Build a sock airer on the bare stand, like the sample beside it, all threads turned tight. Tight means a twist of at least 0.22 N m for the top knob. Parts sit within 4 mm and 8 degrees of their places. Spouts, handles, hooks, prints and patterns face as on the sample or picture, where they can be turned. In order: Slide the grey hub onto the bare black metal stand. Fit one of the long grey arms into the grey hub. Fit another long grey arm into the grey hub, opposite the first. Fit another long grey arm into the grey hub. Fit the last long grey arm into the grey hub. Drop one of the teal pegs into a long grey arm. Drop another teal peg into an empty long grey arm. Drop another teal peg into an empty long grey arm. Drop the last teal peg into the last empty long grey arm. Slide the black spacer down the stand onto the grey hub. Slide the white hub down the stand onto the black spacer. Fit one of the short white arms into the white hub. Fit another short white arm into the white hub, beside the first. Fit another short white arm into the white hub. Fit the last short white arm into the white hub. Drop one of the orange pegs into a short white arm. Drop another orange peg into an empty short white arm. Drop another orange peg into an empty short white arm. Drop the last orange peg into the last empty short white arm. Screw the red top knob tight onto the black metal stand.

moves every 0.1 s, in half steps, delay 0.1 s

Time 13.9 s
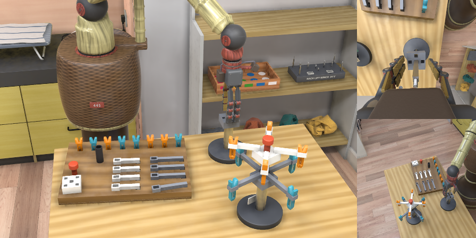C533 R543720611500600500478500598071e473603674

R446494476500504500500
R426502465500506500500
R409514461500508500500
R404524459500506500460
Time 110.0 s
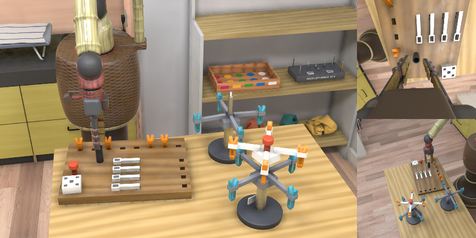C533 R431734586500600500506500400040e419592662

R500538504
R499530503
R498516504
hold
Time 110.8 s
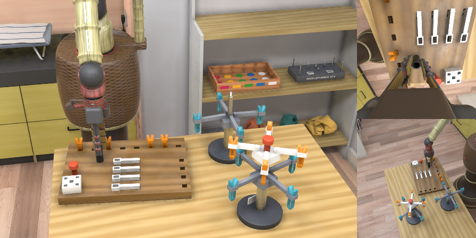C533 R432742587500600500506500400024e420596658

hold
R497484502
R497470502
R499454503
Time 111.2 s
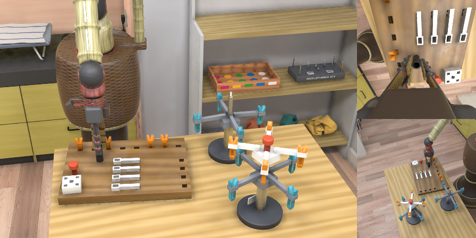C533 R432741587500600500506500400024e420596658

R502448503
R516444504
R533444508
R558442512
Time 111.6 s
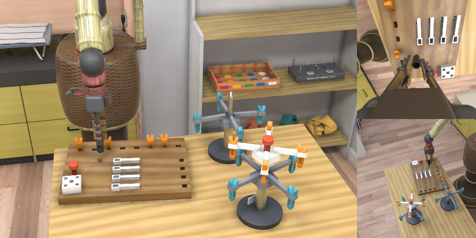C533 R434730587500600500506500400024e420591663

R580442518
R594442521
R597444522
R597444522501500497500
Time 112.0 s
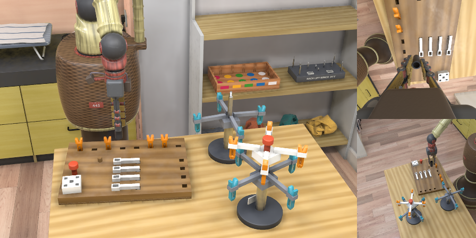C533 R452718591499600500506500400024e427585670

R596446520
R597446519
R598446521
R598446521
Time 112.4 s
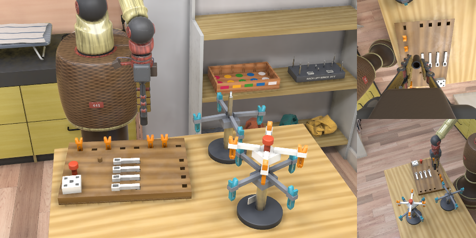C533 R474707596499600500506500400024e434582676

R598446521
R597446522
R598446521
R599450523
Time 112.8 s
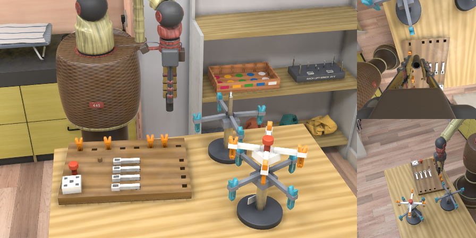C533 R495696600499600500506500400024e442581679

R599452523
R601454522
R601456522
R602462523
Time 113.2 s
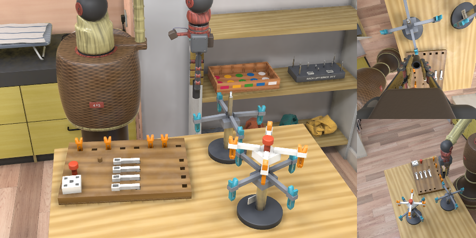C533 R518686605499600500506500400024e451583681

R601466522
R594474521
R581482519
R563490516
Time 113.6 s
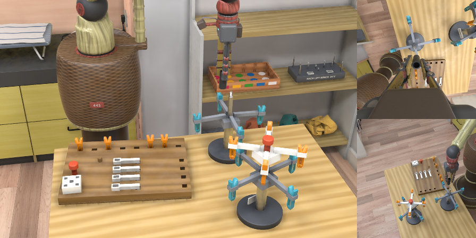C533 R539680609499600500506500400024e463589680

R545496513
R526500508
R512502505
R502502503
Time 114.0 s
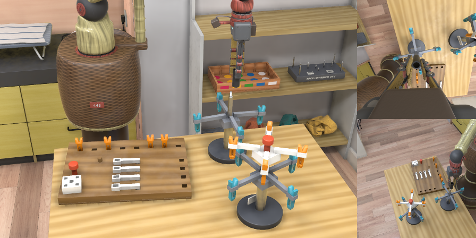C533 R548680611500600500506500400024e469593680

R499502503
hold
hold
hold
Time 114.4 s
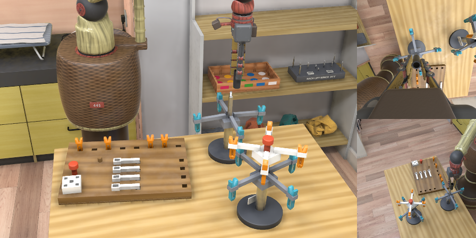C533 R549681611500600500506500400024e470594679

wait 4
R488500503
R480506502
R478510502
R478510502
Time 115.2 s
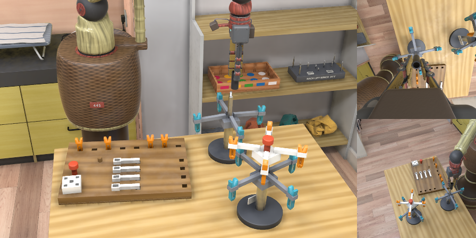C533 R547683611500600500506500400024e469593680

R484506500
R489502502
R495508503
R498516504
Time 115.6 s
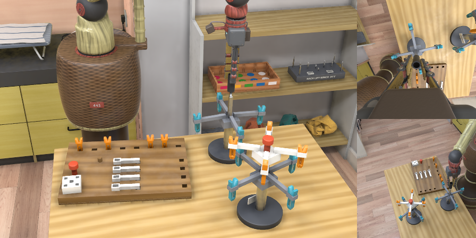C533 R544685611500600500506500400024e467592680

R498522504
R497520502
R497518502
R497514502
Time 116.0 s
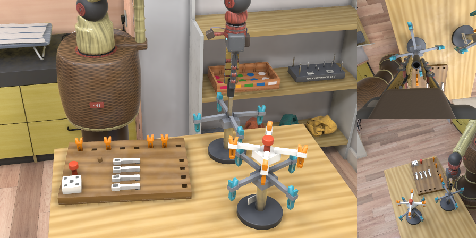C533 R544690611500600500506500400024e468594679

R497508502
hold
hold
hold
R498510504
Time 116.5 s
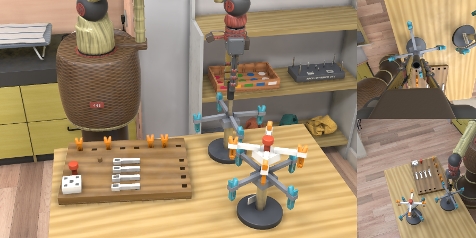C533 R544692611500600500506500400024e468594679

R498530504
R497552502
R497562502
R497560502
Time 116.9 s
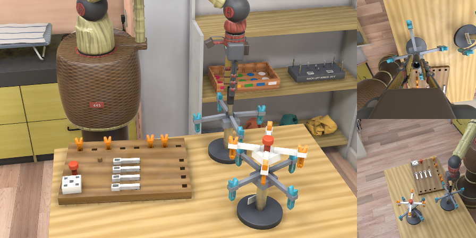C533 R544699611500600500506500400023e469596678

R495548503
R496532505
R496518505
R495506503
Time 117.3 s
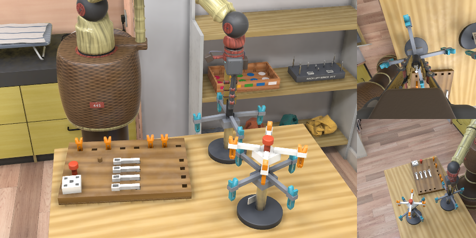C533 R544710611500600500506500400023e471600676

hold
hold
R497498502500502500514
hold
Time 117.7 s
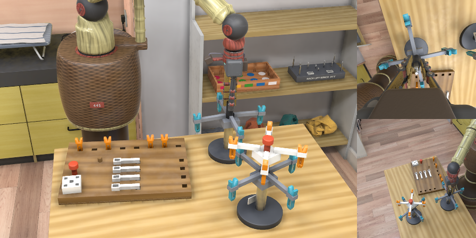C533 R544711611500600500506500400023e471601676

hold
hold
hold
R498494504
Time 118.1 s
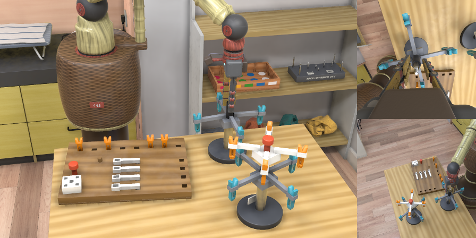C533 R544712611500600500505500400038e471601676

hold
hold
hold
R498478501
R498458501
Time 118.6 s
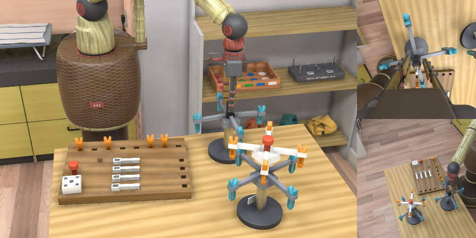C533 R544712611500600500505500400038e471601676

R497436502
R492428502
R482430497500508500500
R467438487500516500500
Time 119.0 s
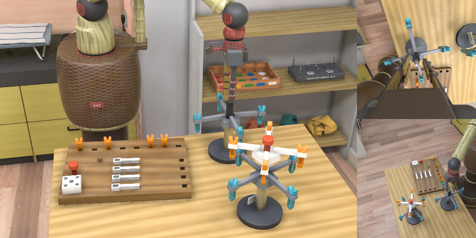C533 R544700611500600500505500400038e469596678

R444454475500524500500
R421470468500526500500
R405488461501528502500
R398500458501528502500
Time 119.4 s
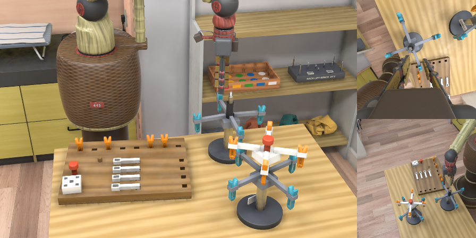C533 R533691606501600500489500401038e461590678

R398514458500528500500
R399520460500528500540
R398524461500528500500
R399526460498528501500
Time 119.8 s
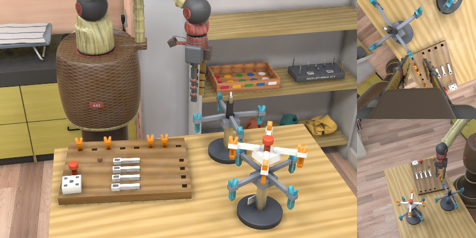C533 R511694596501600500469501405038e451587675

R399532460499526503500
R402534460499526503500
R402536460500526500500
R403538462500528500500
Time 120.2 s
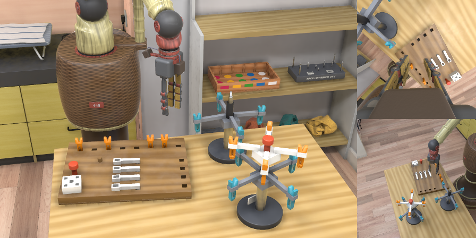C533 R490701586500600500450500413049e443588670

R402538460498526501500
R403538462498526501500
R405540461498526501500
R403540462498526501500
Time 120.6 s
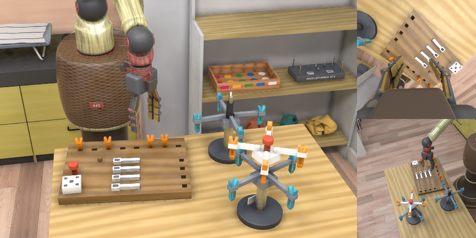C533 R470710577501600500434501425077e435591663

R404540459498526501500
R405540461498526501500
R405540461498526501500
R403540462498526501500
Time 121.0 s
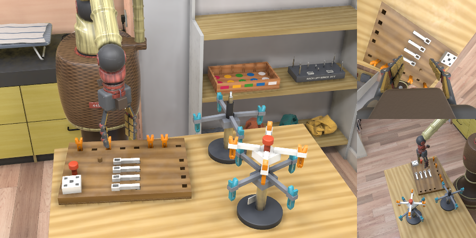C533 R450720567501600500420501440078e427597655

R405538461500526500500
R406540463500528500500
R411538464498528501500
R422538470498528501500
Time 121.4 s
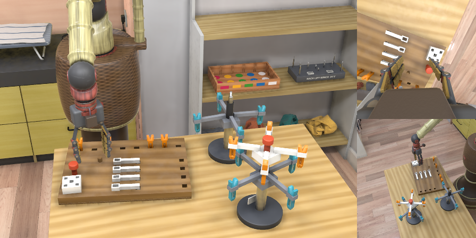C533 R429729558501600501410501457078e418604647

R439536476498528501500
R455534483498526501500
R472528491498520501500
R485524497498516501500
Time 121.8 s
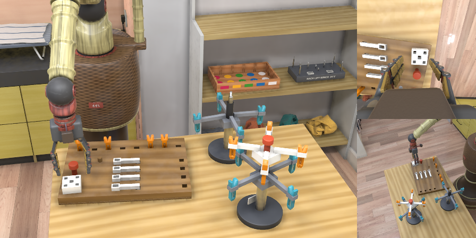C533 R416738552501600500403501477078e411612641

R496518500
R499512503
R499504503
hold
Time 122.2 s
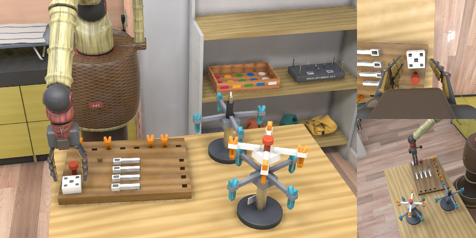C533 R414743551500600500401500484078e411615639

hold
R499496503
hold
R501498502
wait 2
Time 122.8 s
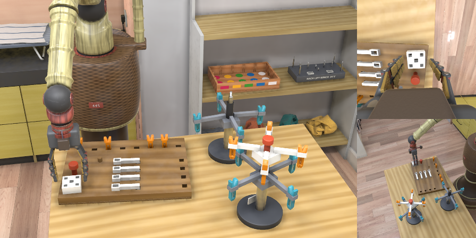C533 R414743551500600500401500483078e411615639

R499496503
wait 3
Re501508483
hold
hold
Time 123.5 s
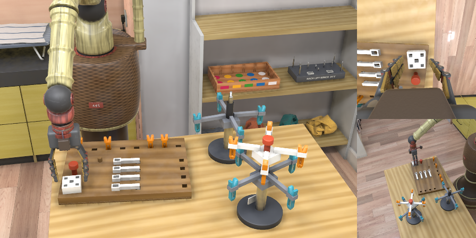C533 R414743551500600500401500483078e411615639

hold
R498510501
R498524501500500500473
R498532501
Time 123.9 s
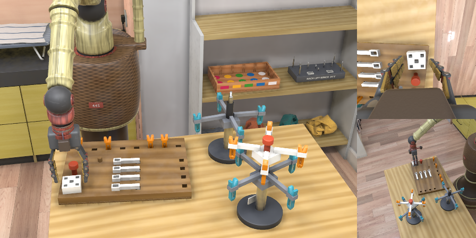C533 R414745551500600500401500483077e411615639

R498526501
R499512503
hold
R499496503
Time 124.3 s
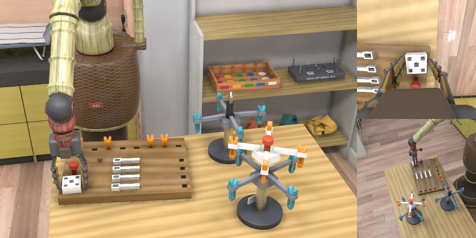C533 R414750551500600500401500483065e411619637

hold
hold
hold
R499486503
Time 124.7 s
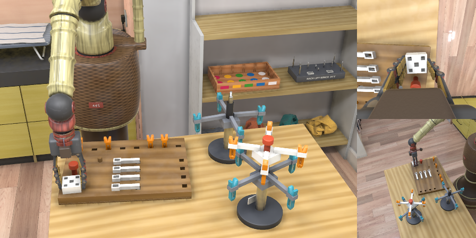C533 R414750551500600500401500483058e411619637

R499474503
R502456503500500500504
R509444507
R529436513
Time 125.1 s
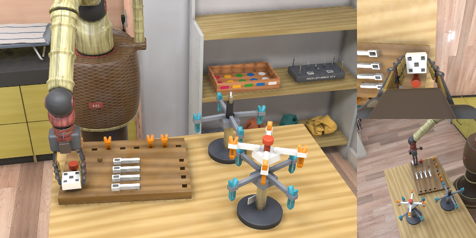C533 R415744551500600500401500483058e411616638

R549436520
R570440528
R584442532
R590446535
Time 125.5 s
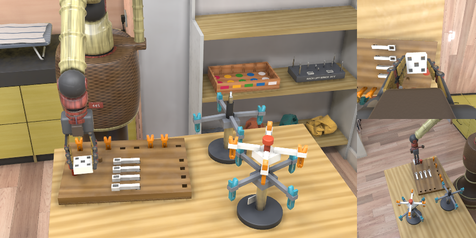C533 R427732556500600500401500484058e416607644

R590448535500498500500
R589450536
R589452536
R591452537
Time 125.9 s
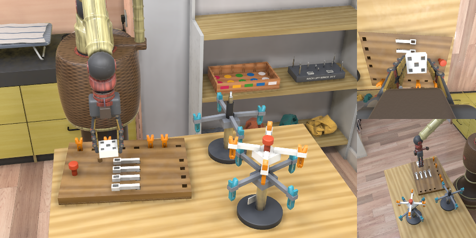C533 R447721564499600499402499483058e426599652

R591454537502498499500
R591454537
R591456537
R591454537
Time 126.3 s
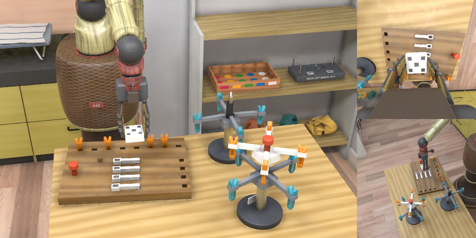C533 R467712572499600500402499482058e434594658

R591456537
R592458538501498497500
R594458537
R594458537
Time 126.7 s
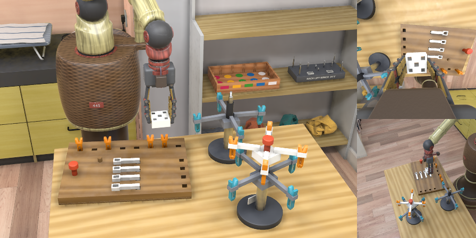C533 R488704580499600500402499481058e442591664

R594460537
R594462537
R594464537499498498500
R594466537
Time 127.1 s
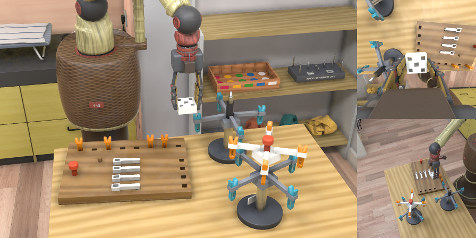C533 R509696588499600500402499481058e451591669

R595466539
R594472537
R591476537502498499500
R581484536
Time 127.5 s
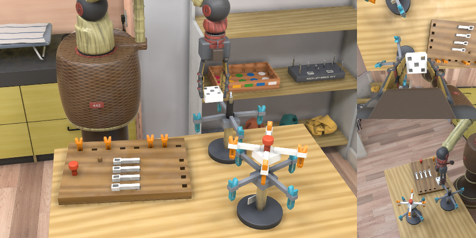C533 R530690596499600500402499480058e460593672

R571490530
R554494524
R536496518499498498500
R521498511
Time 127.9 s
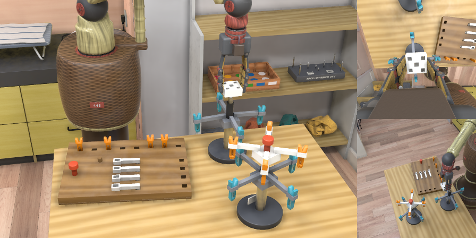C533 R544689601499600500402499479058e469598673

R509500507
R502500503
R499500503
hold
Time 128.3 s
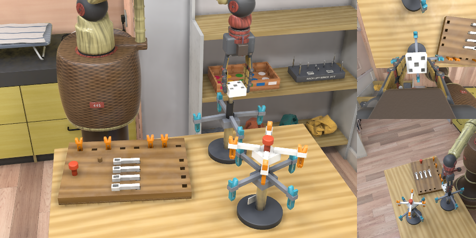C533 R547690602500600500402500478058e471599673

hold
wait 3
R495496503
hold
R495494503
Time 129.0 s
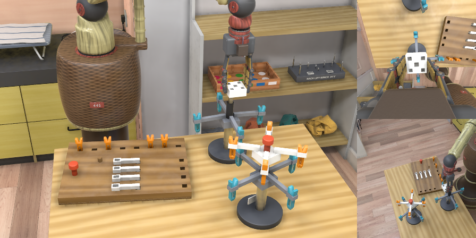C533 R547690602500600500402500478058e471599673

hold
hold
R497496502
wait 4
R494500517
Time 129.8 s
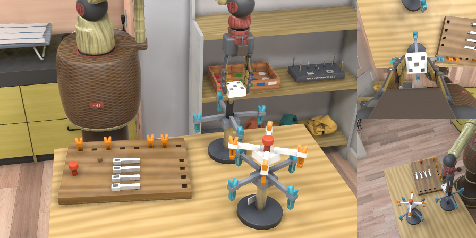C533 R546690602500600500402500478058e471599673

R491504531
R488506539
R489506537
R492506526
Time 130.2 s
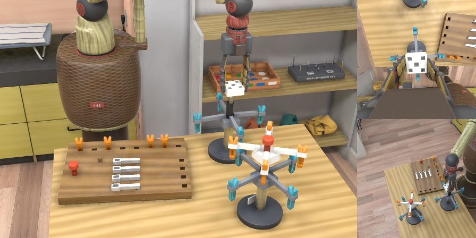C533 R545691607500600500402500478058e469596677

R495504515
R495510508
R498516504
R497520502
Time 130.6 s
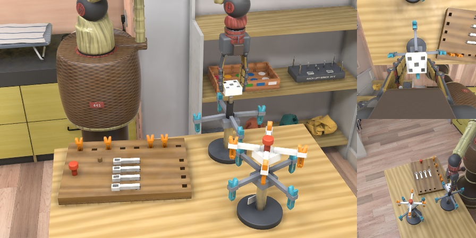C533 R544694611500600500402500478058e469595678

R497520502
R497524502
R498526504
R498526504
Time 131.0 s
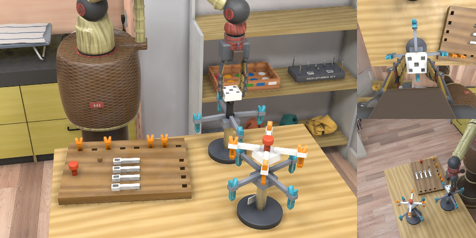C533 R544699611500600500402500478058e469596677

R497520502
hold
R497498502
hold
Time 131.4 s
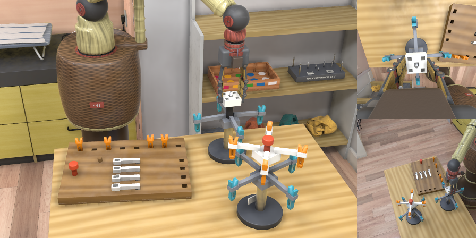C533 R544704611500600500402500478058e470598677

R498498504500498500500
hold
hold
R497498502500500500513
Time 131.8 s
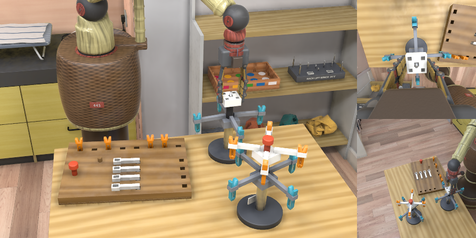C533 R544704611500600500403500477058e470598677

hold
hold
hold
hold
hold
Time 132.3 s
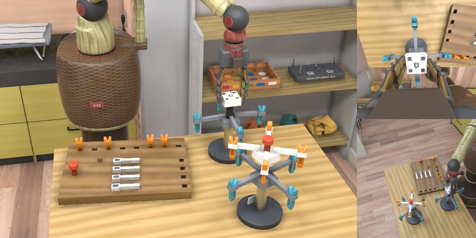C533 R544705611500600500403500477070e470598677

hold
hold
R499484503
R499472503
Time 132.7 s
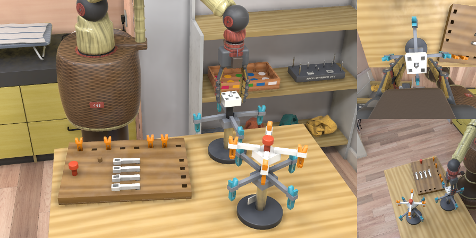C533 R544704611500600500403500478071e470598677

R497460502
R494458501500498500500
R484460496500488500500
R468468489500478500500
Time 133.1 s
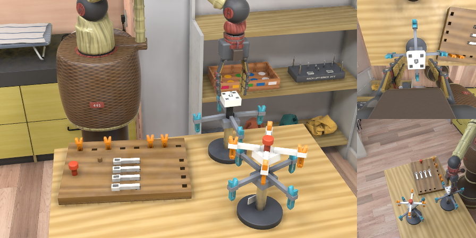C533 R544697610500600500403500476071e469596678

R446476479500470500500
R425482472500466500500
R412496466500462500500
R406508463500462500500
